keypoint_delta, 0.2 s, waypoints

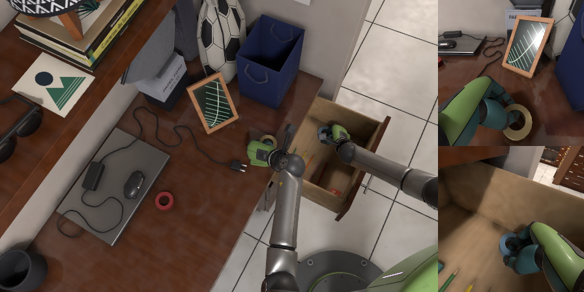R 273 1408 613, -38 91 16, 40 1 92, 0, tips 15 38 124, 16 60 125, 7 43 71, -10 41 63, -21 39 57. L 24 1180 509, 10 82 57, 98 0 -18, 0, tips 15 -36 124, 16 -58 125, 6 -43 73, -10 -40 65, -21 -39 58. Camera 1447, -9 92 39, 100 10 0

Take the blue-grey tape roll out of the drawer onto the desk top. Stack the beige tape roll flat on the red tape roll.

R499454500500500498500500498t501509497i501491498m500500497r500500497l501501497 L480469484501500501492500501t501496499i501504499m500500497r500500497l501500497
